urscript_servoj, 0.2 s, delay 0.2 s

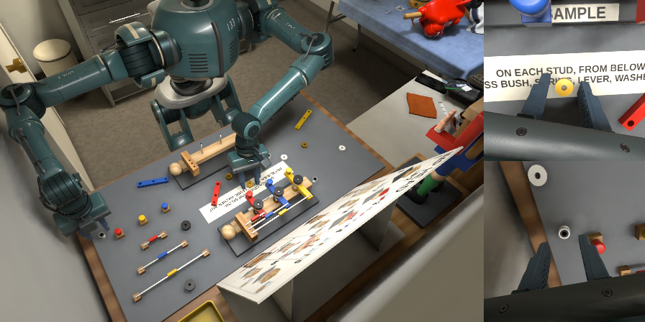R joints 117 91 -119 95 89 -87 5, 370 -533 920, 1 0 -100, 0 100 0, 36. L joints 98 -2 -109 84 -94 67 73, 459 -98 886, 24 -6 -97, -26 -96 0, 36. Torso joints 366. Base. Camera 857 -430 1699, -48 36 -80, 58 82 2
servoj([2.0401, 1.5807, -2.0761, 1.6661, 1.5611, -1.5264, 0.0831]) # right
rq_move(172) # right
servoj([1.7124, -0.0411, -1.9040, 1.4708, -1.6447, 1.1720, 1.2824]) # left
rq_move(172) # left
set_torso([0.366])
set_base([0.000, 0.000, 0.0000])

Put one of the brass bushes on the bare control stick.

servoj([1.6449, -0.1084, -1.8404, 1.2087, -1.4139, 1.3401, 1.0185]) # left
